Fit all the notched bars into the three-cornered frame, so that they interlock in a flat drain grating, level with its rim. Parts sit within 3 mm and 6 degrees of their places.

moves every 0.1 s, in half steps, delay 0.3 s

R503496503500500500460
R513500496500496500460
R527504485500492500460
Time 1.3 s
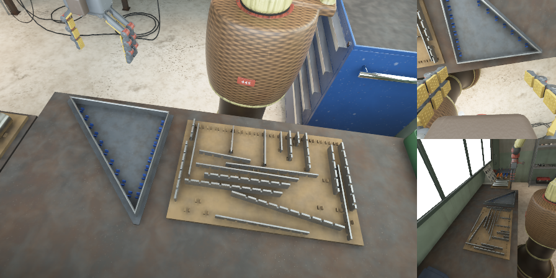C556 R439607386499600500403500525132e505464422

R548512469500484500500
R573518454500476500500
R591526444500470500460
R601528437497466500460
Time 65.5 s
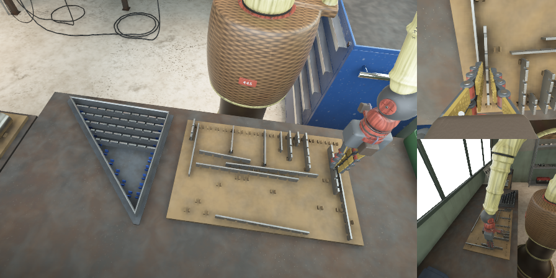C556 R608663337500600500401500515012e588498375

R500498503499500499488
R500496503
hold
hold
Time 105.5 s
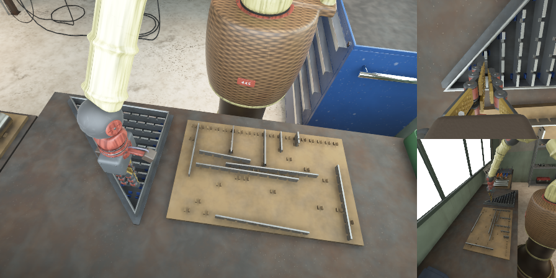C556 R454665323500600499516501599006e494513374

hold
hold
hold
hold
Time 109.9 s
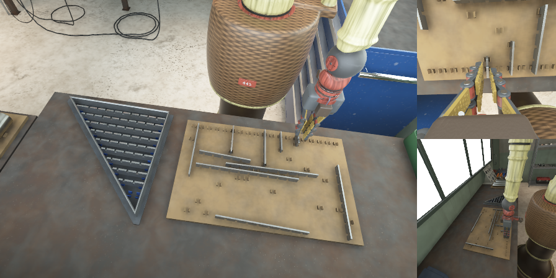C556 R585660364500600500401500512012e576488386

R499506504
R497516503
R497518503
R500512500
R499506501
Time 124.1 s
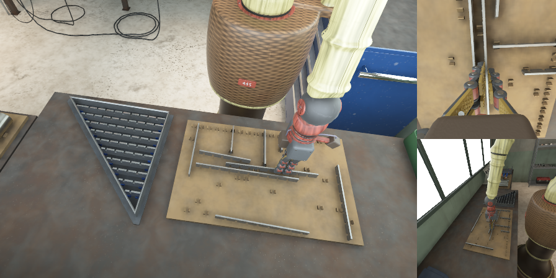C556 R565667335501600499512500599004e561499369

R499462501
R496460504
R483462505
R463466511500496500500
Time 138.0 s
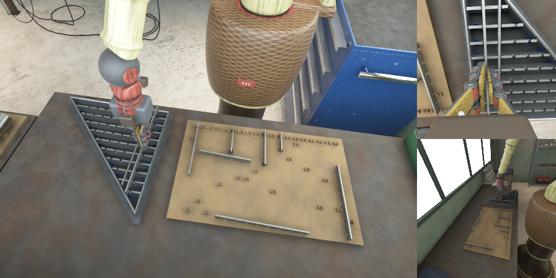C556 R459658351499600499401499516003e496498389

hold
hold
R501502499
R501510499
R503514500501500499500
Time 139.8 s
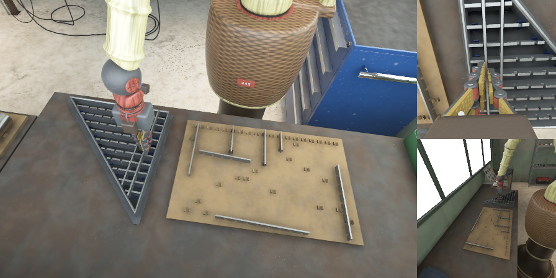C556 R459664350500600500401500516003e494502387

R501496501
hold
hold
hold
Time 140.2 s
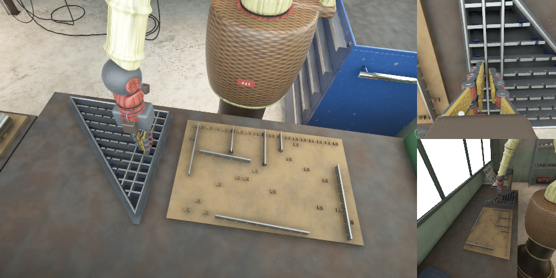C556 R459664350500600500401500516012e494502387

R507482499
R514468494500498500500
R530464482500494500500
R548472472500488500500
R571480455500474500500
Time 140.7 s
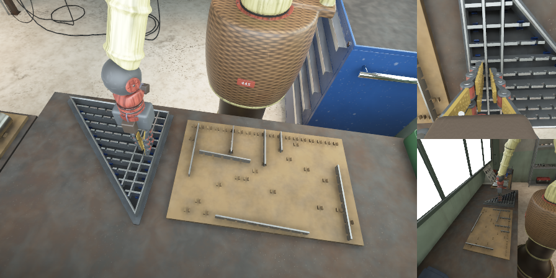C556 R460663350500600500401500516012e495501387

R590488443500460500500
R600492436500448500500
R605494433499440499500
R607496432499436499500
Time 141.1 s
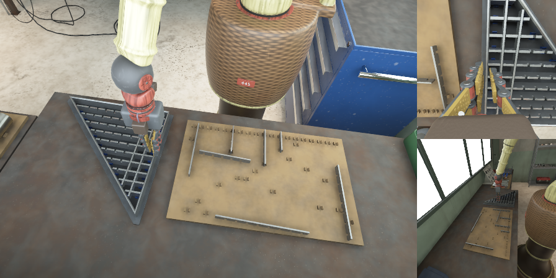C556 R469657344499600500400500506012e502497385

R605498433499432499500
R605498433500430497500
R605496430500430497500
R604496429499430499500
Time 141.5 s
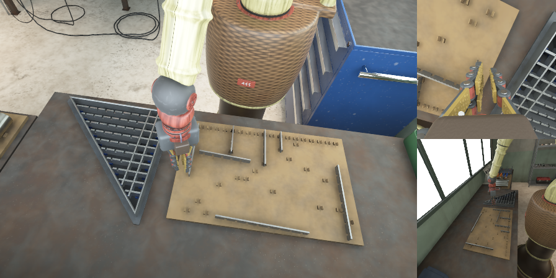C556 R492656329499600500407499464012e516496377

R605498433499432499500
R604498432499438499500
R601500432499444499500
R587502440499454499500
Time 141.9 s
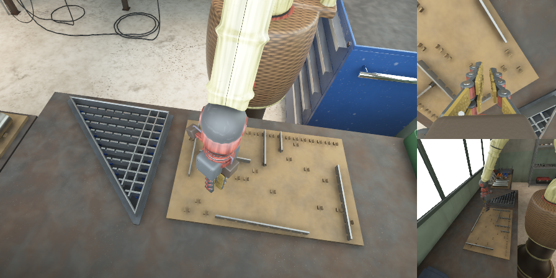C556 R515656314499600500437500422012e530498368

R571506453500466497500
R553510465499480496500
R536514476497492497500
R519514487
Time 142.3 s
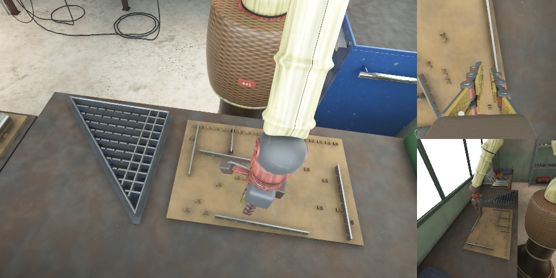C556 R537657300499600500474500403012e543502362

R506516497
hold
hold
R500496503
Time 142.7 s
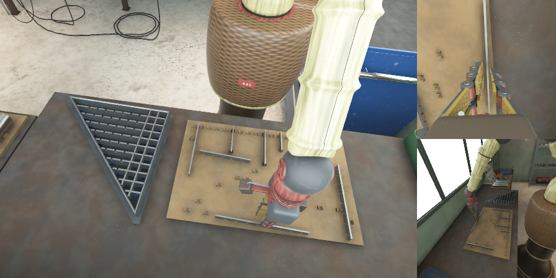C556 R546660294500600500483500401012e548507358

hold
hold
hold
R496496501
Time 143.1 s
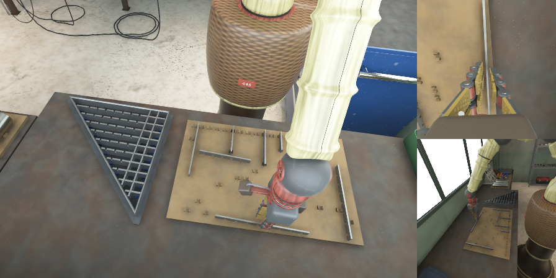C556 R546662294500600499483499402012e548508358

R494496503
hold
hold
hold
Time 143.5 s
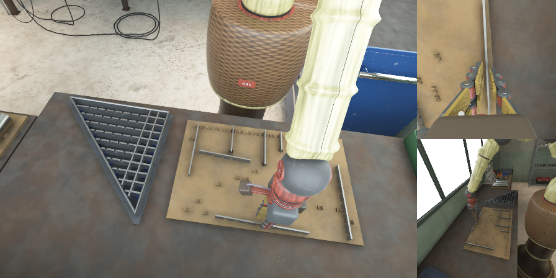C556 R546662294500600499483499402012e548508358

R499506501500498500500
R497514500
R496516501
R497510500
R500506503
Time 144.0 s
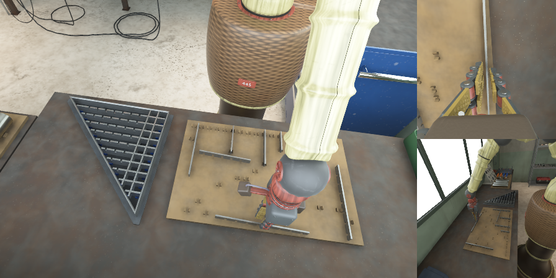C556 R545663294500600500484500401012e548509357

R500504503
hold
hold
R499496504500500500488
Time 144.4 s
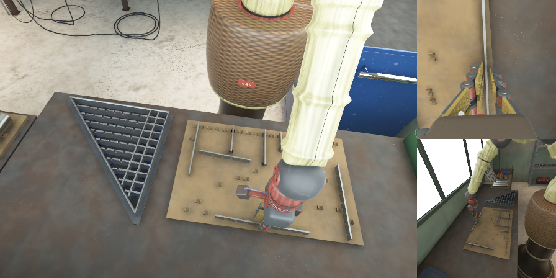C556 R545666294500600500484500401012e548511356

hold
hold
hold
R499498501
hold
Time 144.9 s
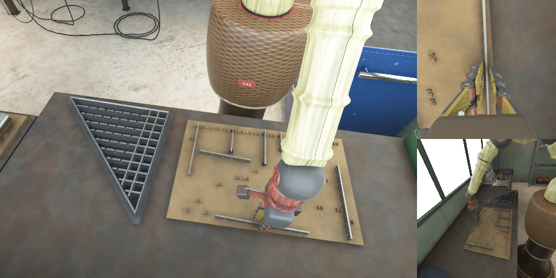C556 R545666294500600500484500401012e548512356

hold
hold
hold
hold
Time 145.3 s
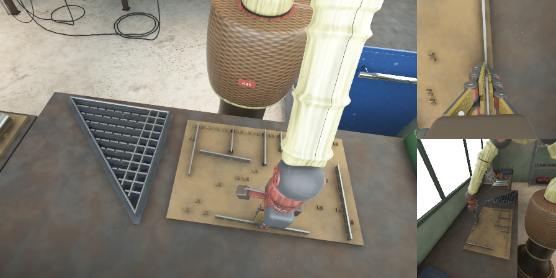C556 R545666294500600500484500401004e548512356

hold
hold
R500484503
R500472503
R499460501
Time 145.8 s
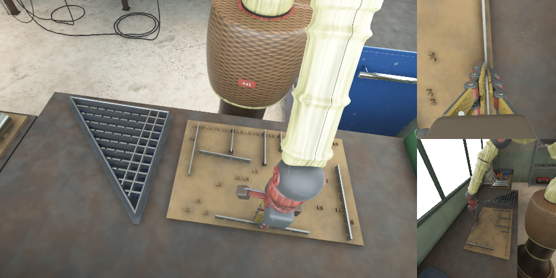C556 R545667294500600500484500401003e548512356

R496458504
R483460511
R466468525500504500500
R443476539500514500500
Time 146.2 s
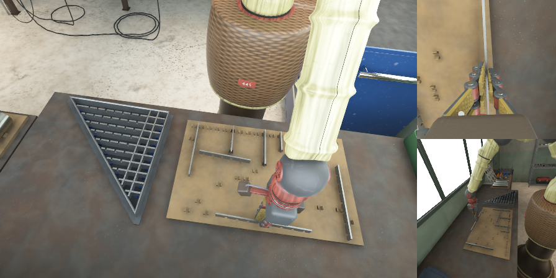C556 R545661294500600499484499401003e548508357

R426482553500524500500
R407490566500536500500
R396494574501546501500
R392496578501554501500
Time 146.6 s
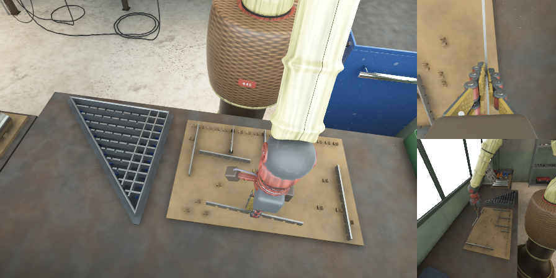C556 R536656300500600499477499403003e544502362

R390496580501558501500
R389496578501560501500
R390496577501562501500
R390496577501564501500
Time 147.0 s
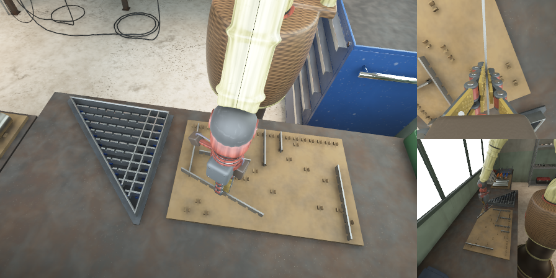C556 R514655315500600499444500417003e531497369

R389496578500564503500
R389496578500564503500
R392498578501562501500
R390496577501556501500
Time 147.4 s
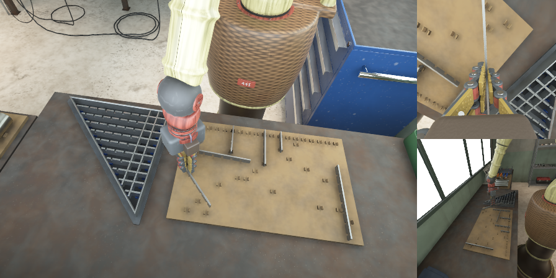C556 R489655331500600499413500451003e516495377

R392496575501552501500
R403498567501544501500
R419500557501532501500
R439500543501520501500
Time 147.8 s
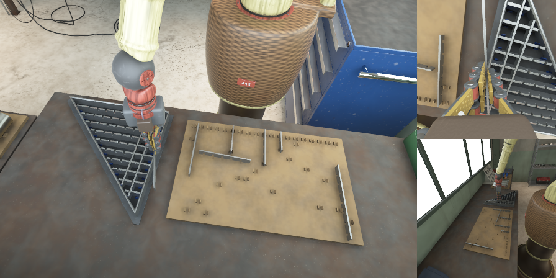C556 R465655347500600499400500493003e501495387

R456500532501512501500
R474506520
R487508510
R496504504
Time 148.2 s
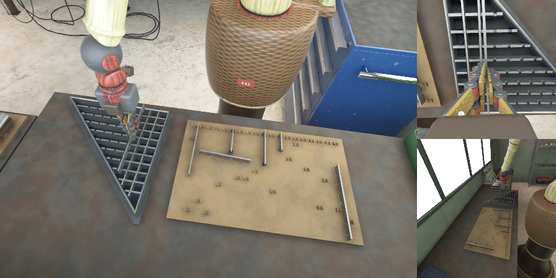C556 R448656359500600499401501515003e491497395

hold
hold
hold
hold
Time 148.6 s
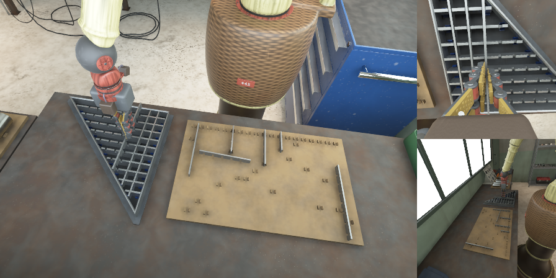C556 R445658360500600500401500516003e488499396

R503496500
R506496500
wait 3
R500502503
R499510501
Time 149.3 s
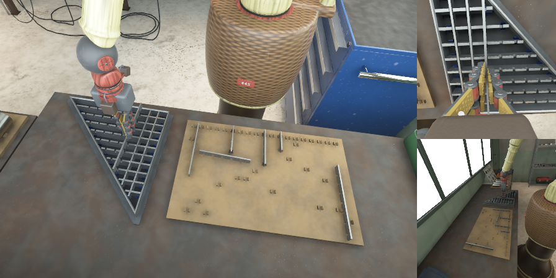C556 R446658360500600500401500516003e488499395

R500512500
R501510501500500503500
R501508501
R504508501
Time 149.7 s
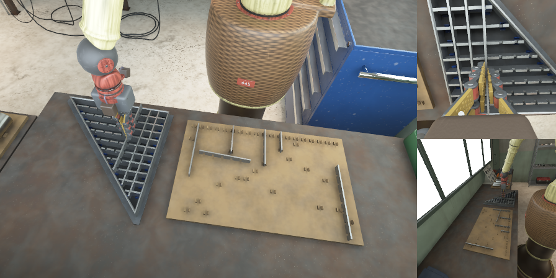C556 R446660360500600500401500516003e487500395

R504506501
R503506503
hold
R501498501
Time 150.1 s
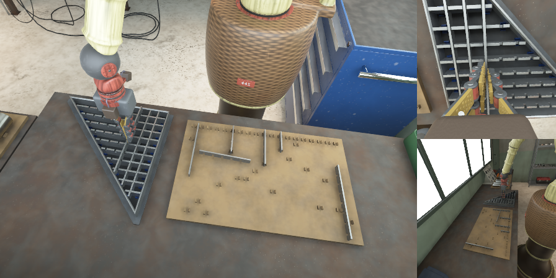C556 R445662360499600500401499516003e487502394

hold
hold
R503496500500500500510
R503496500500500500506
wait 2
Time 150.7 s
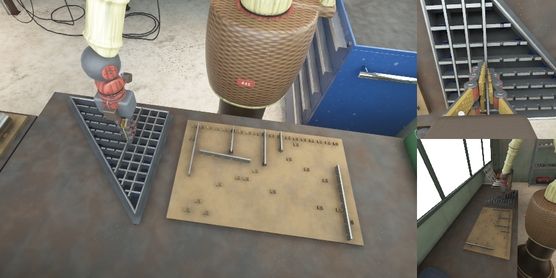C556 R445663360499600500401499516003e486503394

R503496503
hold
hold
hold
